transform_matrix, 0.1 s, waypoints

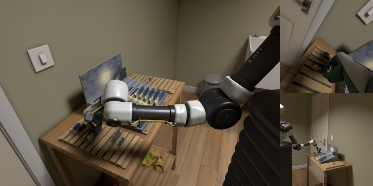R 590 -288 900, 7 -5 -100, 82 -56 8, 0, tips 15 40 124, 16 56 125, 6 44 70, -9 40 62, -21 39 56. Base. Camera 416 215 1354, -1 -86 -52, -100 5 -6
matrix: 0.567 0.821 0.066 0.590 0.824 -0.565 -0.048 -0.288 -0.002 0.081 -0.997 0.900; gripper: 0.000; thumb: 0.015 0.040 0.124; index: 0.016 0.056 0.125; middle: 0.006 0.044 0.070; ring: -0.009 0.040 0.062; little: -0.021 0.039 0.056
base: 0.000 0.000 0.000

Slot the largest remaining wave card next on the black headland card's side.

matrix: 0.574 0.816 0.070 0.571 0.819 -0.572 -0.048 -0.323 0.001 0.085 -0.996 0.944; thumb: 0.016 0.047 0.122; index: 0.017 0.049 0.123; middle: 0.006 0.044 0.067; ring: -0.010 0.040 0.059; little: -0.020 0.040 0.055
base: 0.001 0.001 -0.001
